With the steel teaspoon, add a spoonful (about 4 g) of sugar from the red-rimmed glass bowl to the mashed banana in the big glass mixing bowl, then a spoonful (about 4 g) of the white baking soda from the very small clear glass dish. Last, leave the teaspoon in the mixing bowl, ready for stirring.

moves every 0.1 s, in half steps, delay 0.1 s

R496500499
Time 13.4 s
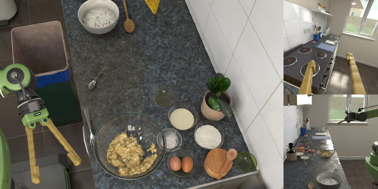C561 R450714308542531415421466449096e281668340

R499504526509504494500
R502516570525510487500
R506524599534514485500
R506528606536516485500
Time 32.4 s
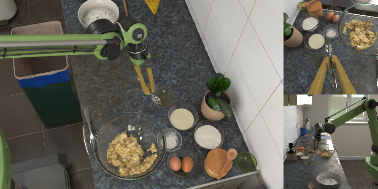C561 R513777403523591466422496437004e377663369

R577504455505490503500
R575506456506490501500
R574510460506492501500
R574512460505494503500
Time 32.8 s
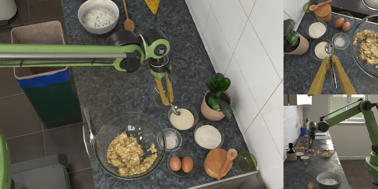C561 R530778393522594472427497432004e387667367

R575514463504494503500
R575516465504492503500
R574520469504494503500
R569522472504496503500
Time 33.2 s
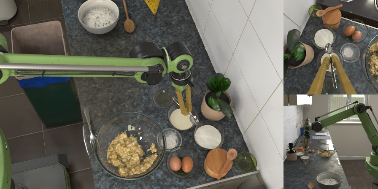C561 R547782385520595477431497428004e400673366

R541514482
R509502494
hold
R498496500500500500500
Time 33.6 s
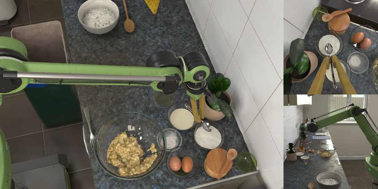C561 R557785381519596479432497427004e409679365

R500498500502500502500
R498502498510500512500
R501510494520500521500
R504514493524500523500
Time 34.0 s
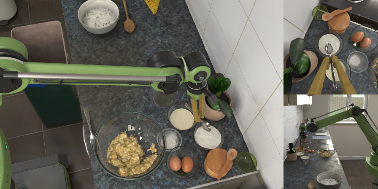C561 R557786381517596480432497427004e410680365

R501514494520500521500
R501516496515500515500
R503520495512500513500
R504524493509500508500
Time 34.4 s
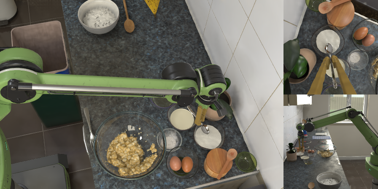C561 R557790380500600496433497426004e418686361

R506526491
R511522488502500502500
R515520485500500500500
R516516483493500492500
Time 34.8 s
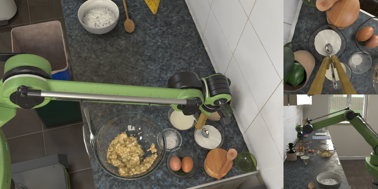C561 R559795378496600500433497426004e423690360

R512510484485500483500
R508510489478500477500
R508508493477500475500
R502500498476500477500
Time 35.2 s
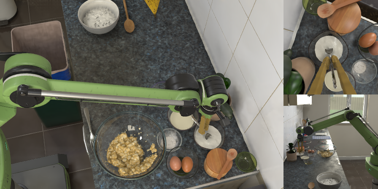C561 R562799375506599491433497426004e422689361

R496492499478500477500
R496490501478500477500
R495488503478500477500
R495488503478500477500
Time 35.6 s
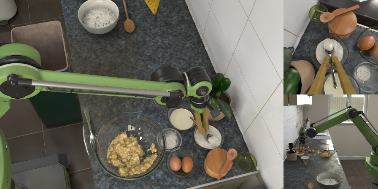C561 R563799374523594475432497427004e416684365

R493486503478500479500
R491480504480500479500
R492474509483500482500
R486464509487500485500
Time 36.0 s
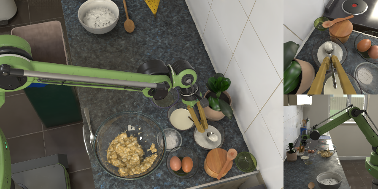C561 R562796375538584461432497427004e410681369

R483460513488500487500
R488472510
hold
hold
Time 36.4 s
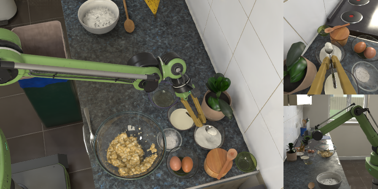C561 R559790378545576454432497427004e405678370

R498496500
hold
hold
hold
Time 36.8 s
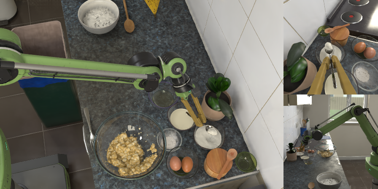C561 R560790378545577454431497427004e405678370

hold
hold
R473476494500502500500
R450456487498504500500
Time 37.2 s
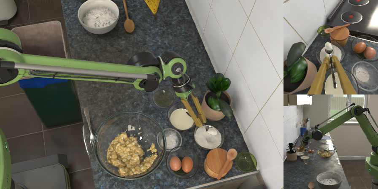C561 R560790378545577454431497427004e405678370

R435448486498506498500
R437458487500506500500
R435464486500506502500
R432468484500508500500
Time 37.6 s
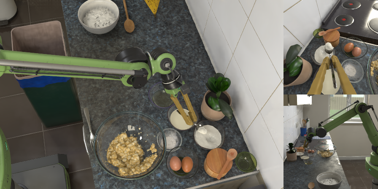C561 R548781375544576452429497430004e394670368

R430478485500508500500
R426486484500508500500
R420492481502508500500
R414496480502510502500
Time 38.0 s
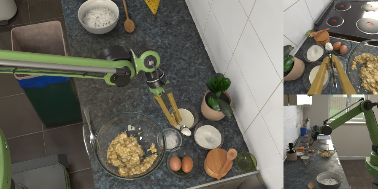C561 R532776372541576450425497433004e382664364

R410496481502512502500
R410498483504514503500
R414498482505514505500
R422500482505512507500
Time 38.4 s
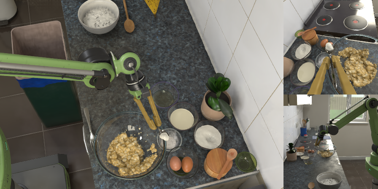C561 R514776368537577449420498440004e369659361

R432504486509512508500
R437508487514512511500
R444516486519512514500
R450524485525510516500
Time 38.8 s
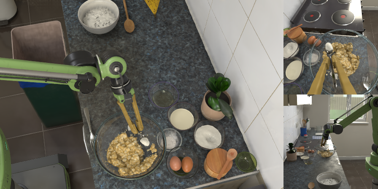C561 R498778365528583451415497447004e360657357

R462524486529510516500
R471518490531508519500
R487510493531504519500
R497502493529502516500
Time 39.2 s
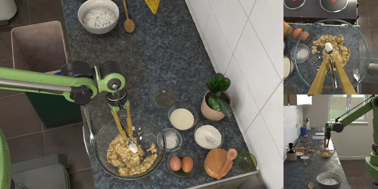C561 R490783362514594468412497452004e357656354

R504498493531502517500
R504498493533502517500
R504496491535502518500
R504496491536502516500
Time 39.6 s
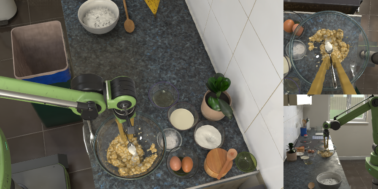C561 R490784361500600492412496453004e361657352

R504498491534502515500
R502496490530502514500
R502496490526502514500
R502496492522502513500
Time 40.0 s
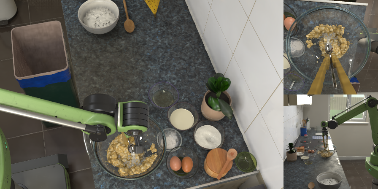C561 R491783359489598517411498454004e368659349

R501494494518500510500
R499492496515500507500
R499490496509500504500
R502486498
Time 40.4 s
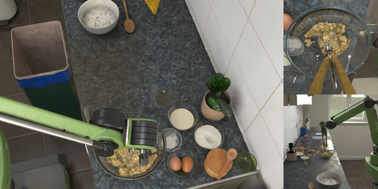C561 R492783357482593531411498454004e375661346

R515466507491498494500
R530448514478494487500
R540446523471492484500
R554456526469490483500
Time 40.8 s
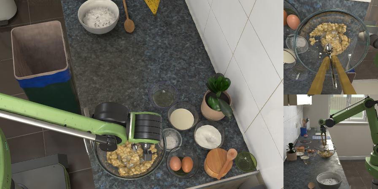C561 R496776359484596525412498452004e372660347

R564468536470488486500
R569478549470488489500
R575488553469488491500
R576500549471486494500
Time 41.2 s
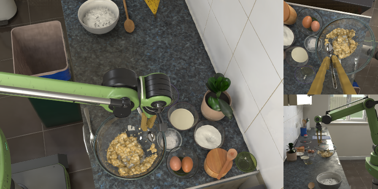C561 R509769367492600501416494445004e376661353

R574520536474484497500
R566542524476484497500
R542554513482488498500
R515558505488492498500
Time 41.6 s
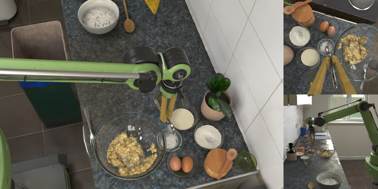C561 R526774375496598479423484439004e392668361

R502564500495496497500
R498564500497498495500
R498540500
R496512499
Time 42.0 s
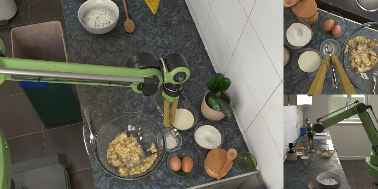C561 R528788376499596473425481437004e398672363

hold
hold
R495516495509504508500
R490538488516508513500
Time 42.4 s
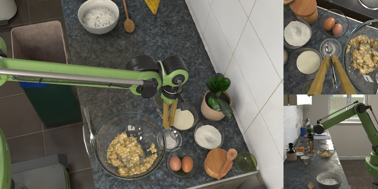C561 R528790376499596473425482437004e398672364

R493544486514506511500
R491534494507504506500
R493524496
R496518497500500500510
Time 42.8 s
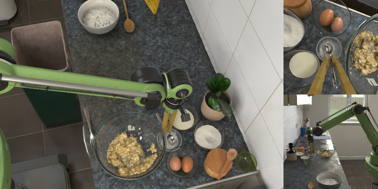C561 R527799374491598482424482438004e403675362

R498508500
hold
hold
hold
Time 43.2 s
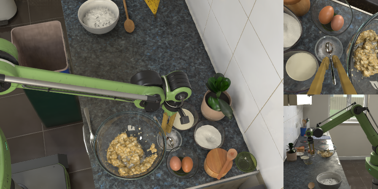C561 R526801374491598482424482438009e404676362

hold
hold
hold
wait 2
R494482509490510498500
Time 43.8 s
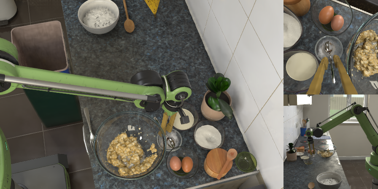C561 R526801374491598482424482438016e404676362

R488470518479518494500
R485474523474512488500
R483486523475502484500
R481494525475496481500
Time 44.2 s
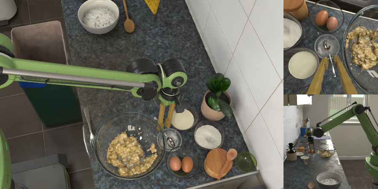C561 R524797378495595468418478448016e402674365

R479496524477494475500
R481498521481494472500
R486500519488496471500
R488504518492498468500
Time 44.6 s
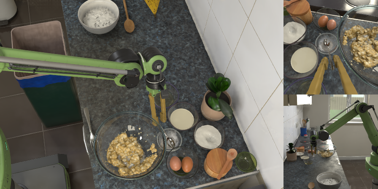C561 R521797383514588454416486447016e395671370

R490508516494498468500
R492504509498498479500
hold
hold
